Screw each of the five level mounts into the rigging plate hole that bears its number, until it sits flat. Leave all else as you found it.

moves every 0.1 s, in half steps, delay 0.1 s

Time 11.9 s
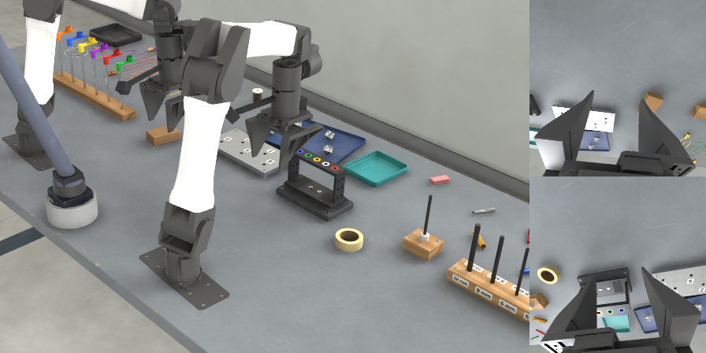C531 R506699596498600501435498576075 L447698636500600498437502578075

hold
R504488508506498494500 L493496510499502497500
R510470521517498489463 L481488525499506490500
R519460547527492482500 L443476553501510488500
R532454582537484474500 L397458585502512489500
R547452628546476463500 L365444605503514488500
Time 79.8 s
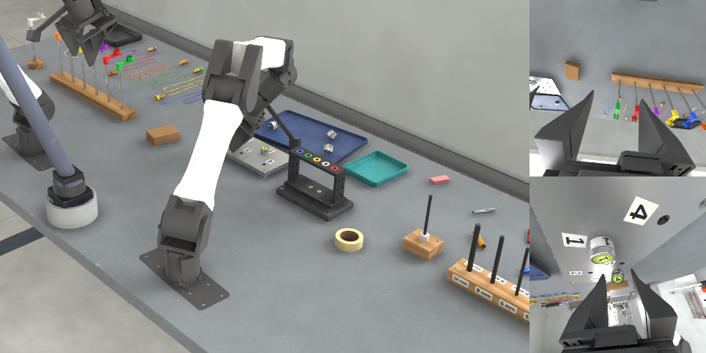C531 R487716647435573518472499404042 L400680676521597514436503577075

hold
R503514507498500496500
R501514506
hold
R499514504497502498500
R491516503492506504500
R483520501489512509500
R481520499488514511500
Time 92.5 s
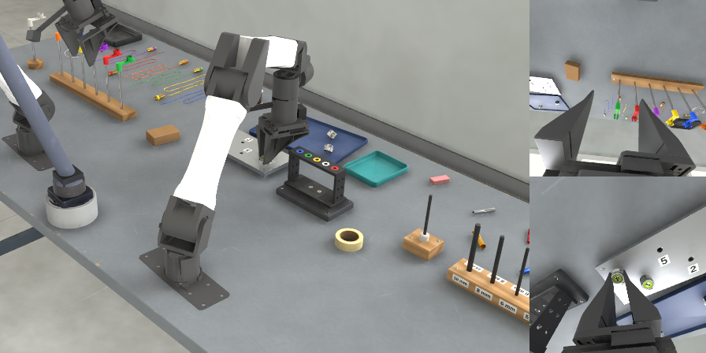C531 R505717631497600505472494596019 L400680676521597514436503577075

R519478508509598494521
R517480507
R516480506
hold
R516482506507504493500
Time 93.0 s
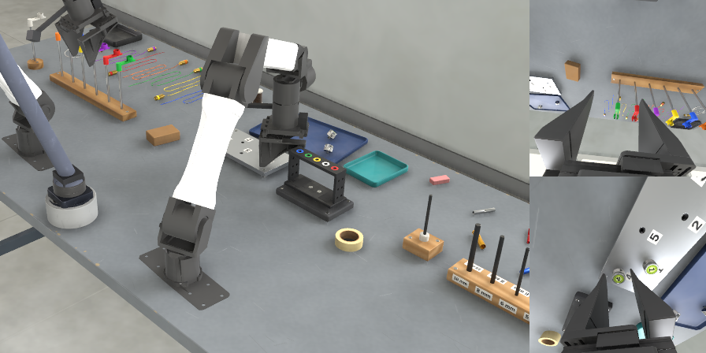C531 R506717631499600506519495598040 L400680676521597514436503577075

R503492492499464497500
R493502478494418501500
R490502479496378502500
R493504486496350502500
R493512486496336502500
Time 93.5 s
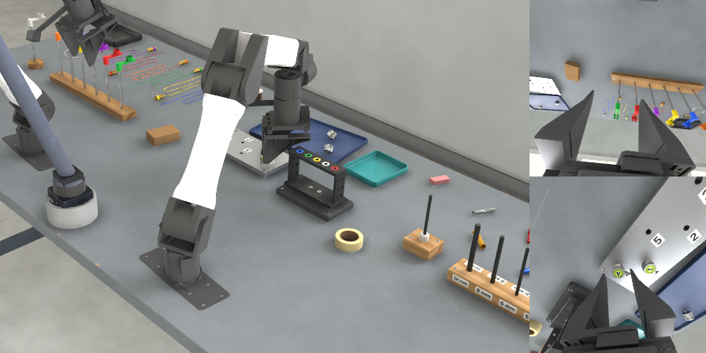C531 R506715631499600507491493599040 L400680676521597514436503577075

R489512488496326499500
R491510492498322499500
R496504495501320496500
R503494502504320491500
R509484508507320486500
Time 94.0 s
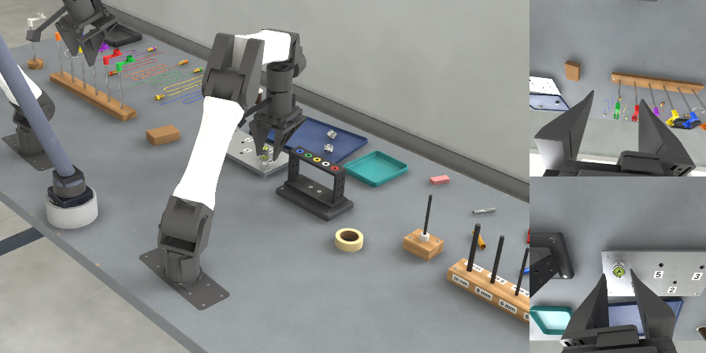C531 R505715632498600507414495551040 L400680676521597514436503577075

R513482513509320482500
R512482518508320481500
R511482517509318479500
R511476524511318481500
R510474528515316481500
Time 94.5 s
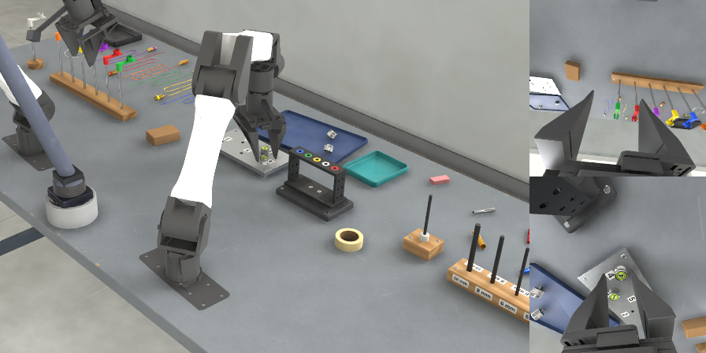C531 R505716631497600504410500457040 L400680676521597514436503577075

R509474533515316481500
R512478529515318481500
R511480527514326483500
R511482517512362486500
R508482506509406489500
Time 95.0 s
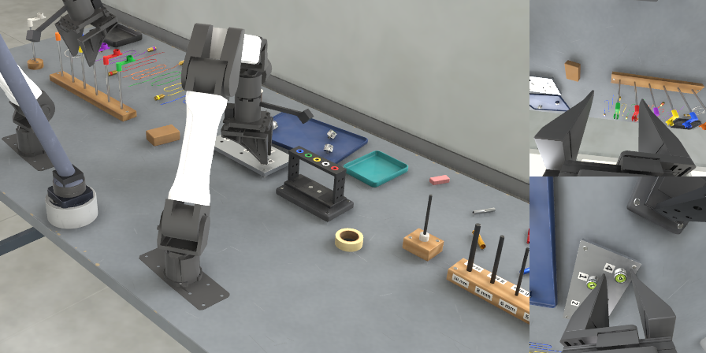C531 R506716631497600504486504401040 L400680676521597514436503577075

R507480504
hold
hold
hold
R513480506509496494477
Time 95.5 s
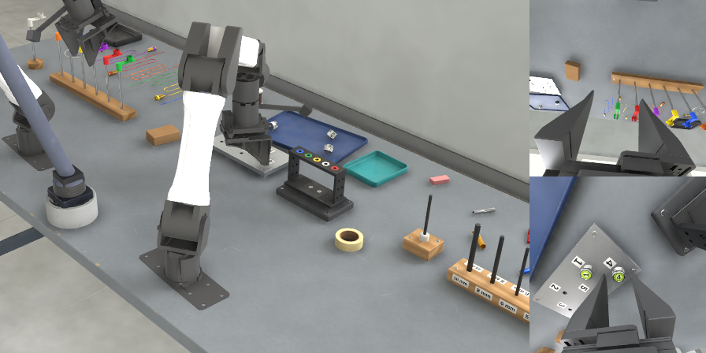C531 R505717631497600504516505401040 L400680676521597514436503577075

hold
hold
R511480509509498497496
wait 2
R510482507509506497500
R499492494502542501500
R486504481491584506500
R480506479489624509500
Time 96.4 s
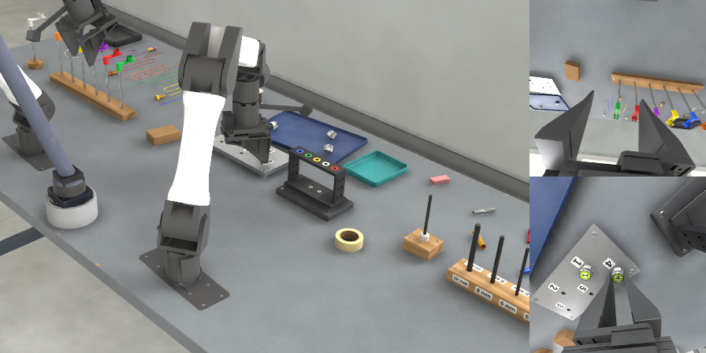C531 R505717630498600504515504401019 L400680676521597514436503577075

R476506482485652512500
R482506483485668512500
R484504484485676512500
R486504488485678512500
R484502494488678511500
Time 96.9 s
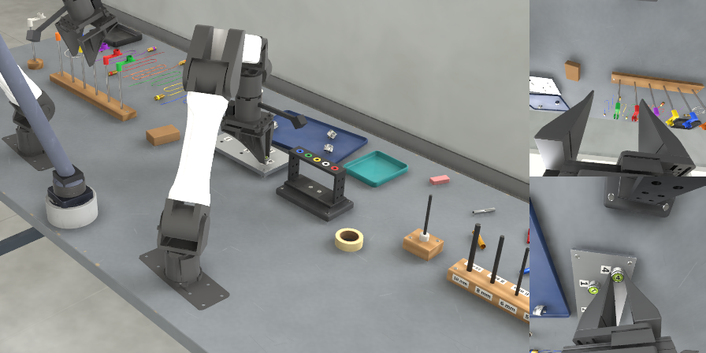C531 R504717630496600504444501417019 L400680676521597514436503577075

R484502499488680511500
R485502504491680511500
R486502510492680512500
R491500518495680511500
R497486527501680510500
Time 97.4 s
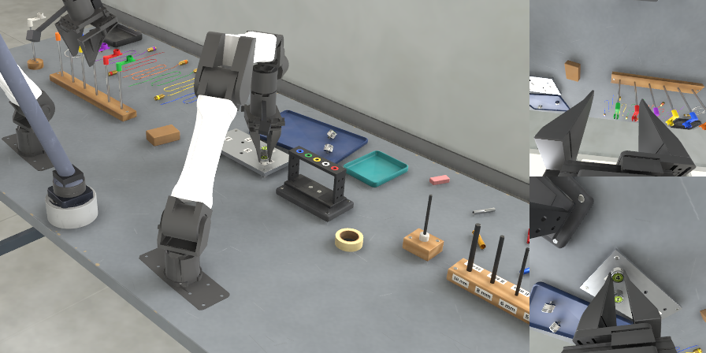C531 R504717630496600505400496500019 L400680676521597514436503577075

R504474534508680510500
R510472536509682508500
R515472534510682507500
R521474533512684503500
R525476531512676501500
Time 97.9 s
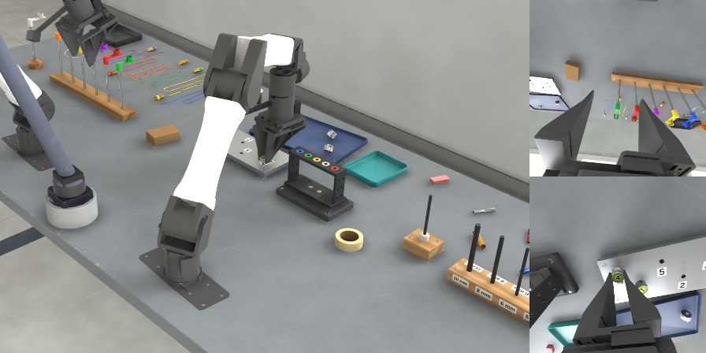C531 R505717631497600505445494583019 L400680676521597514436503577075

R522478517508640498500
R519480508508598496521
R517480504
R517480504507534493500
hold
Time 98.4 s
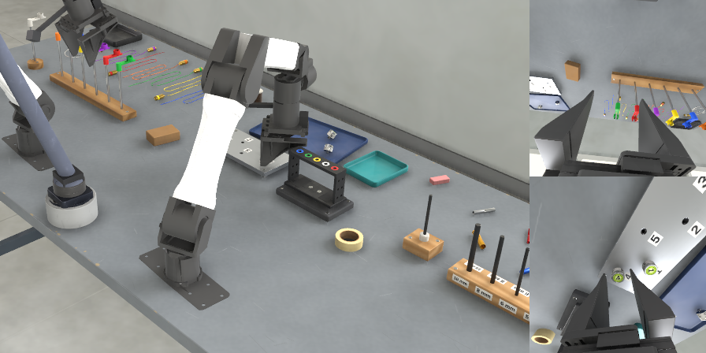C531 R506716631498600505515495599040 L400680676521597514436503577075

R517482504507504493500
R506494492501464496500
R494504479496418499500
R493504481496378499500
R496504488497350501500
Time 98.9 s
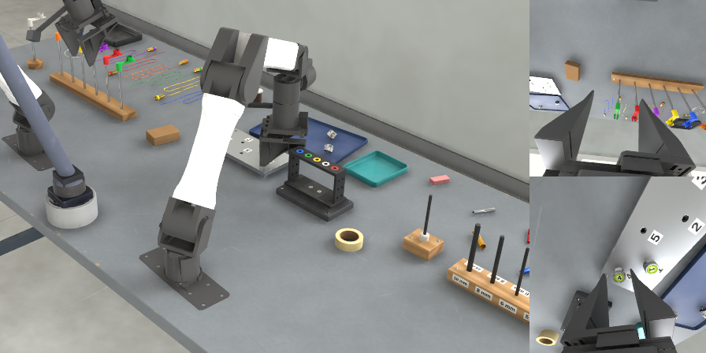C531 R505716630498600506511495599040 L400680676521597514436503577075

R498512489497336498500
R493514488497326498500
R495510489496322495500
R502506494497320493500
R511494502502320487500
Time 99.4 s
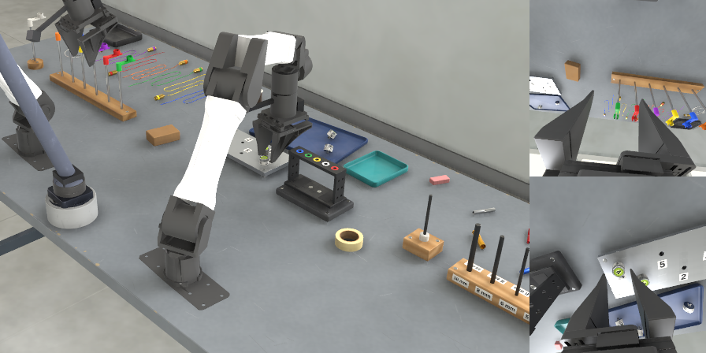C531 R505715632498600506433494574040 L400680676521597514436503577075

R515484510508320481500
R516484513509320479500
R516484516507320478500
R513482516507318478500
R513474523512318479500
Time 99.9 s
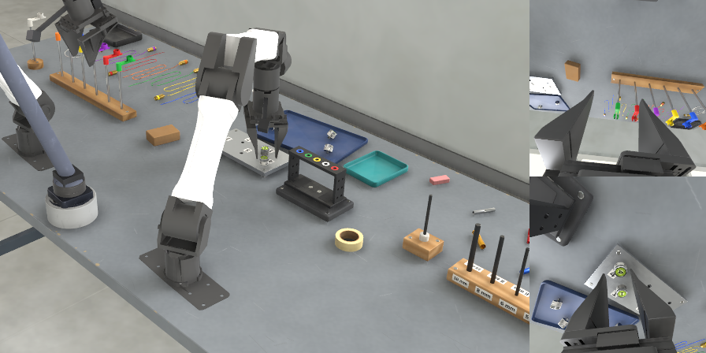C531 R505716632497600506401498485040 L400680676521597514436503577075

R513470528514316478500
R511472527514316478500
R514476526514316478500
R515480524513324480500
R516484516511362483500
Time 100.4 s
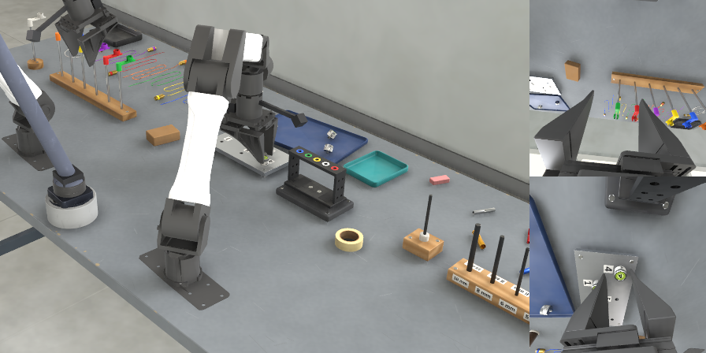C531 R505716631497600505458503409040 L400680676521597514436503577075

R516484506509406487500
R512482503
hold
hold
hold
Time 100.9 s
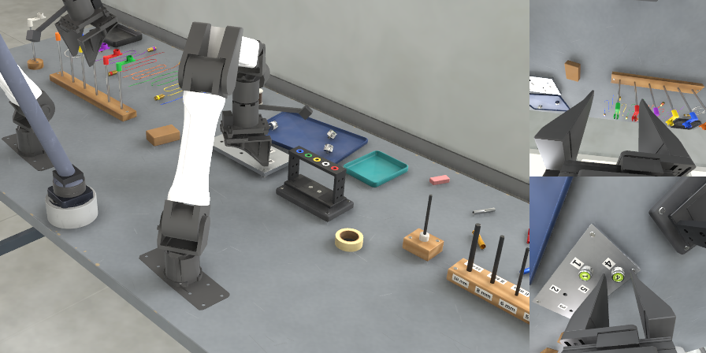C531 R505717630497600504514504401040 L400680676521597514436503577075

R516478506509496494477
hold
R515478503
R514478507509500494496
hold
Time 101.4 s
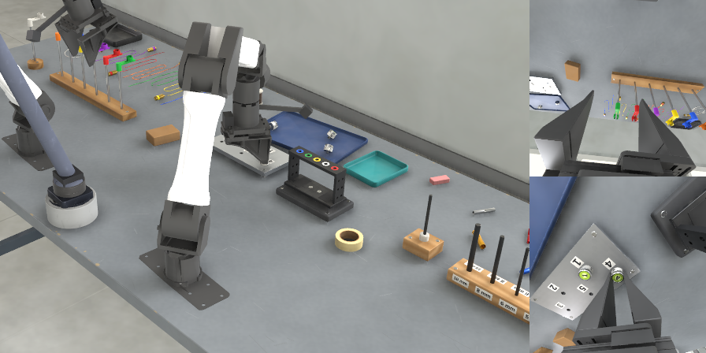C531 R505717630497600504517504402019 L400680676521597514436503577075

hold
R513480506508506496500
R502492494500542500500
R491506482491584506500
R482508481487624508500
R479508484485652512500
R484506484485668512500
R486506486486676510500
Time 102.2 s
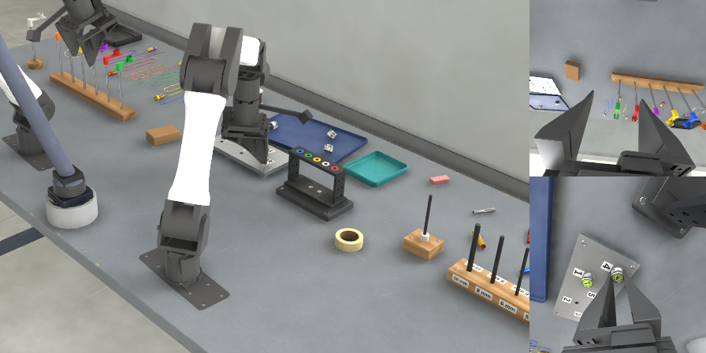C531 R504717630496600504479503402019 L400680676521597514436503577075

R486504488486678510500
R484504494486680510500
R484504499488680511500
R485504504489680509500
R489502509492680509500
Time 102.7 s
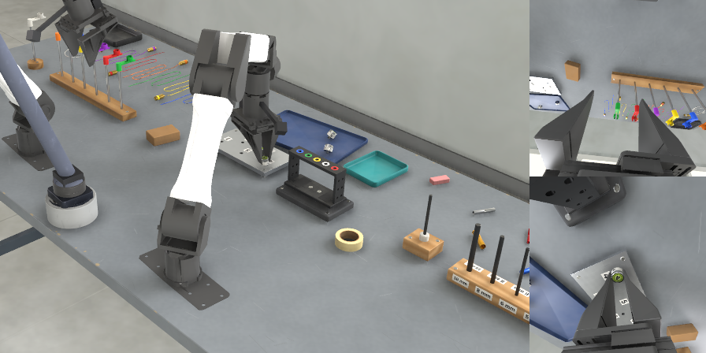C531 R504718630496600504408498461019 L400680676521597514436503577075

R494500516494680508500
R503488524500680507500
R510478531508682506500
R515476534509682504500
R521476533511682502500
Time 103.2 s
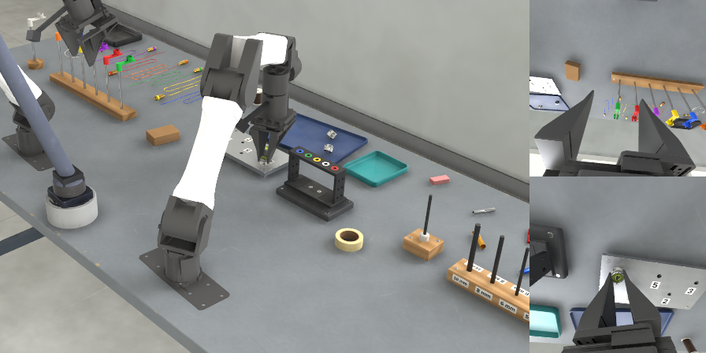C531 R505717631497600505417494555019 L400680676521597514436503577075

R524476533512682501500
R526478529512676501500
R524478518509642497500
R521480509508598496521
R518480505507560493500
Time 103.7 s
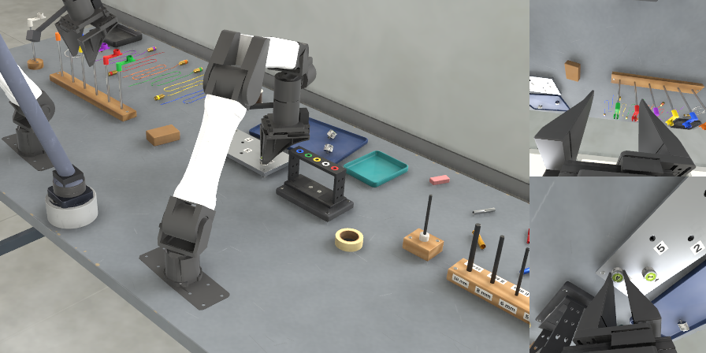C531 R506717631498600505498495600019 L400680676521597514436503577075

hold
hold
R517482504507504493500
R503492492501464496500
R490502479494418501500
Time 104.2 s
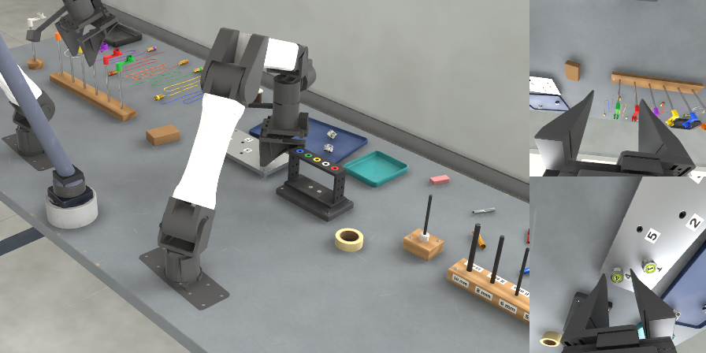C531 R506717632499600505520495598040 L400680676521597514436503577075

R487502479496378502500
R490502486499350502500
R491512489497336501500
R491514489497326501500
R493510493498322499500
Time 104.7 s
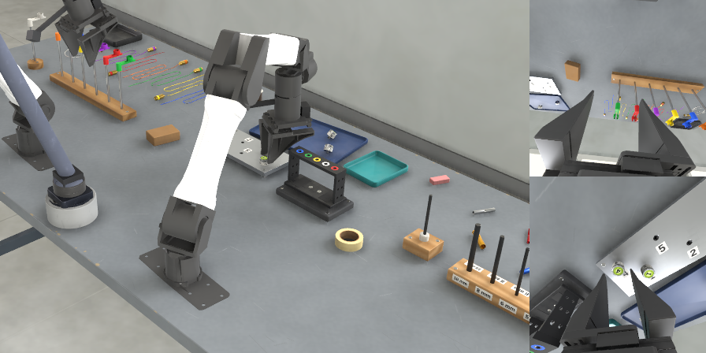C531 R506715631499600506466493594040 L400680676521597514436503577075

R499504497501320496500
R505492503506320492500
R508482510510320485500
R509482516509320482500
R511482517509318482500
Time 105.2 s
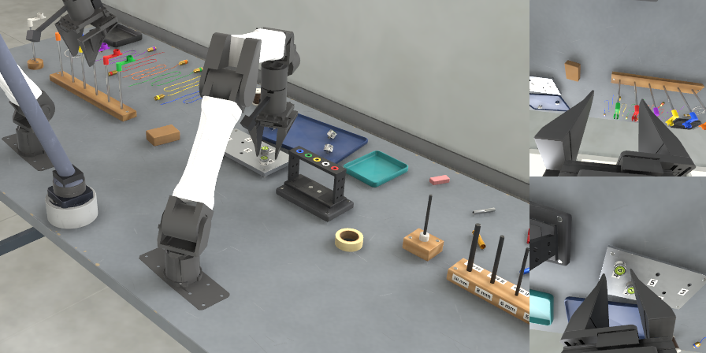C531 R506715632498600507403497524040 L400680676521597514436503577075

R508480517511318481500
R511474524513318480500
R510470528515318481500
R509472533515318481500
R510478531515318481500
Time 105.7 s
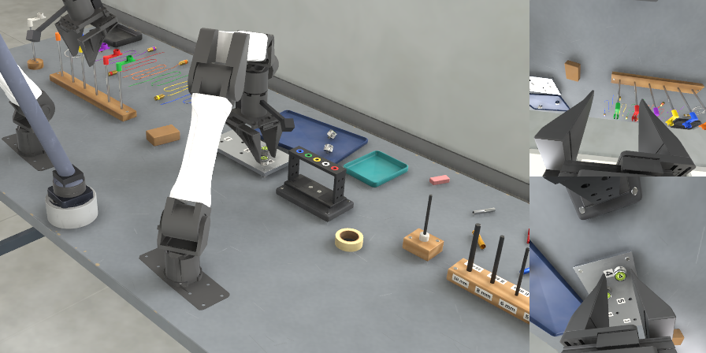C531 R505716631497600505427501432040 L400680676521597514436503577075

R509484526514326483500
R508486513512362486500
R509486504509406489500
R508482506
hold
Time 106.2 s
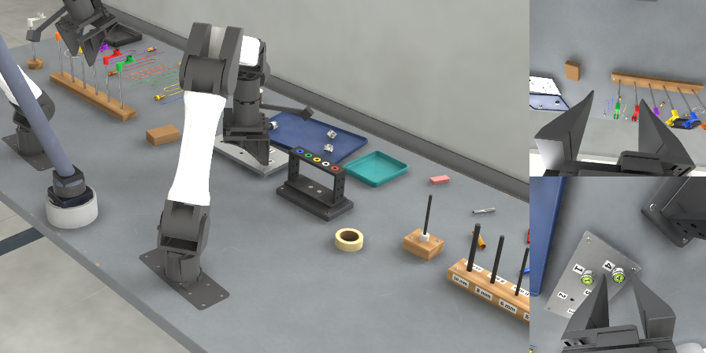C531 R505717631497600504504504400040 L400680676521597514436503577075

R511480509
hold
R510480507508496496477
hold
R511478505508498496500
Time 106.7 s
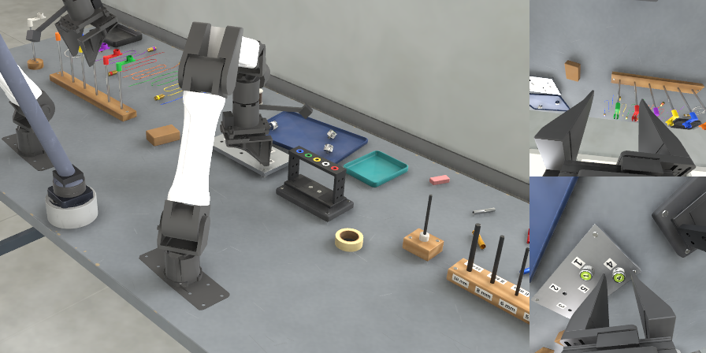C531 R505717631497600505516505401038 L400680676521597514436503577075

hold
R509478508509498497496
hold
R508480506508504498500
R499494494500540500500
R489506483491582506500
R483508482487622508500
R482508483485650512500
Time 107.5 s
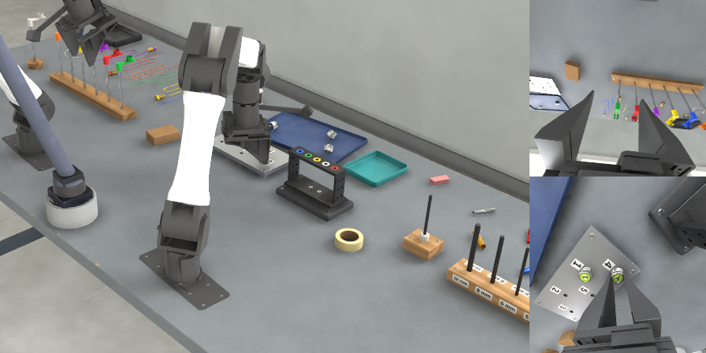C531 R505717630497600504508505400019 L400680676521597514436503577075

R487506484485668512500
R488506485486676510500
R488504489486680510500
R484502494487680508500
R484502502489680509500
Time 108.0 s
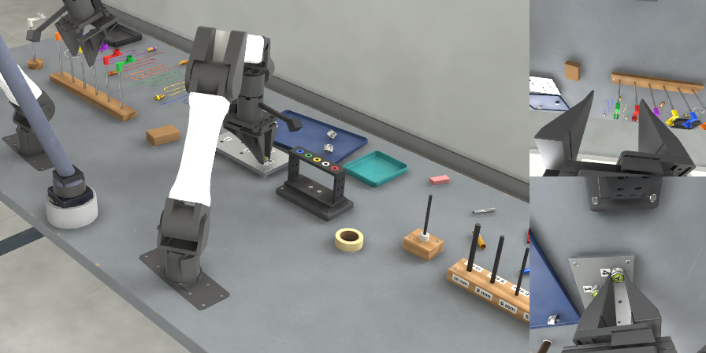C531 R505718630496600504430499429019 L400680676521597514436503577075

R484502506491680511500
R487502513491680511500
R491500518493680510500
R495488526501680510500
R503478531509680508500
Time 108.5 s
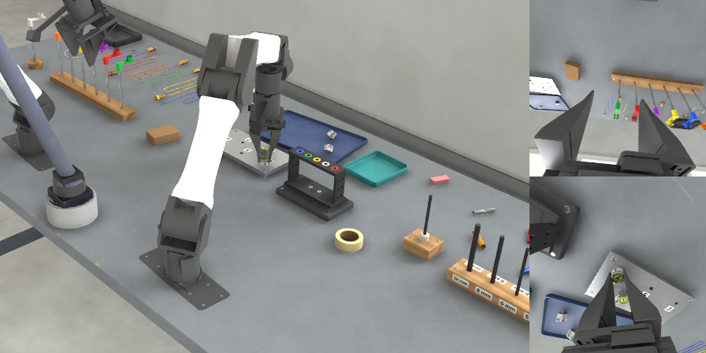C531 R505718631496600504402495519019 L400680676521597514436503577075

R510476536510682507500
R515476534511682505500
R520476535511684505500
R524476533511676502500
R523478520508640498500
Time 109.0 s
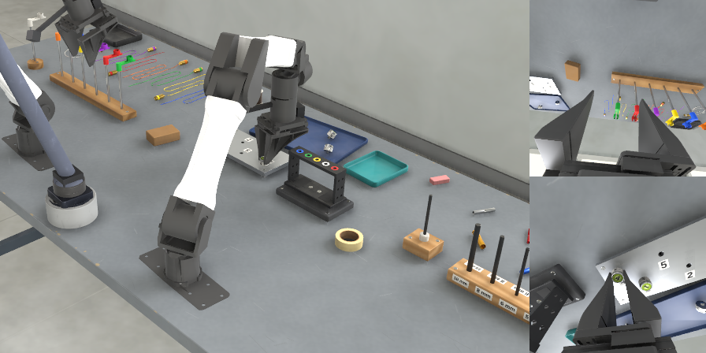C531 R505717631497600506462494592019 L400680676521597514436503577075

R519480511508598496521
R517480507
R517480507
hold
R516482506507506493500
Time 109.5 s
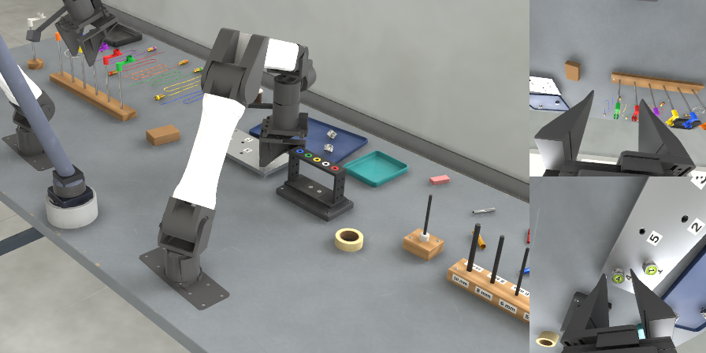C531 R505717631498600505518495598040 L400680676521597514436503577075

R507492490501464496500
R495500475494420498500
R495500475496378499500
R498502482496350499500
R500510486497334498500
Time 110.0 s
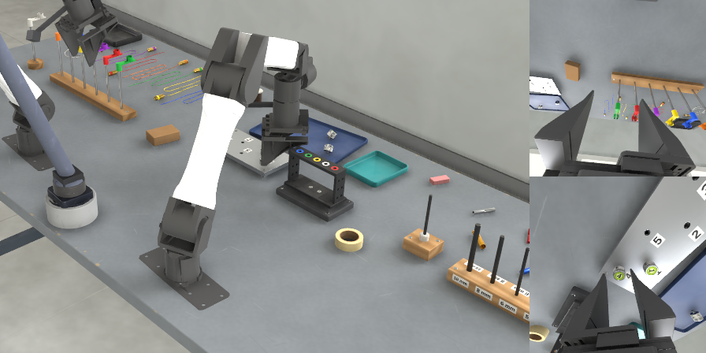C531 R505715631498600506499494600040 L400680676521597514436503577075

R496514488495326497500
R496512488496322495500
R502506494497320493500
R509494501502320487500
R513484509508320481500
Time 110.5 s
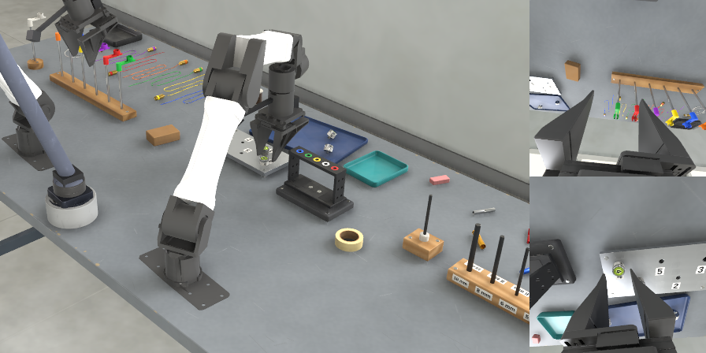C531 R505715632498600507420494560040 L400680676521597514436503577075

R516484513509320479500
R517484514509318479500
R516480516510318478500
R515472524513318477500
R513470531514318478500
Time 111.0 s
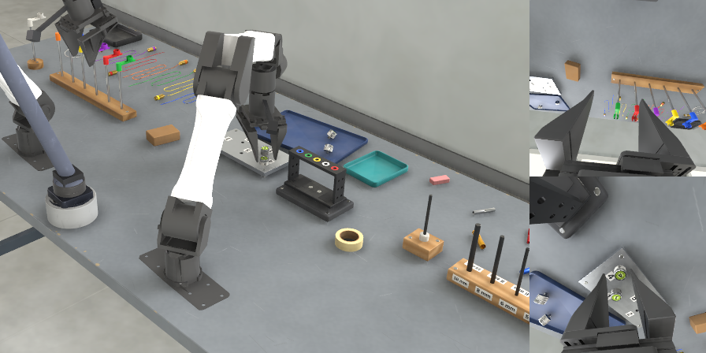C531 R505717631497600505406498466040 L400680676521597514436503577075

R510474531514316478500
R513480531514318478500
R516484523513326480500
R516484513511364483500
R514482504509406487500
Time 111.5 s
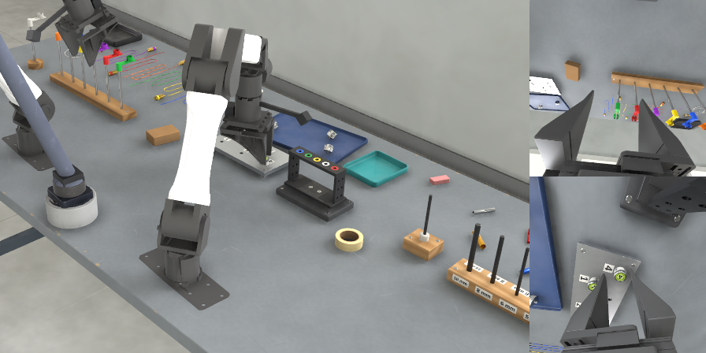C531 R505716631497600505477504403040 L400680676521597514436503577075

R513480506
R516478506
hold
R516478506
R514478504509496494477
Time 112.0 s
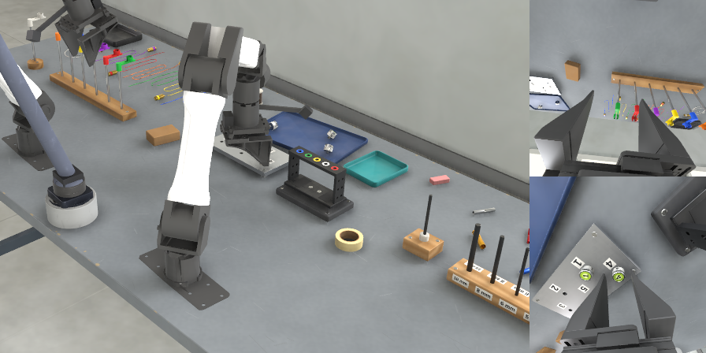C531 R505717631497600504516505401040 L400680676521597514436503577075

hold
hold
R513478509509500494495
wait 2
R511480505508506496500
R502492494500542500500
R492504483492584504500
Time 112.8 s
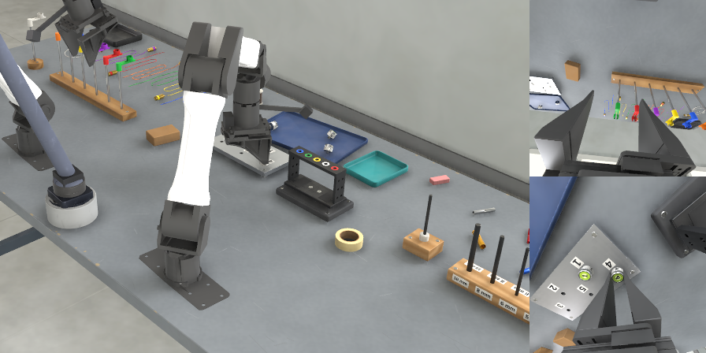C531 R505717630497600504517504402019 L400680676521597514436503577075

R486508481488624507500
R483506482487652508500
R488506482486668510500
R491506482486676510500
R490504486487680508500
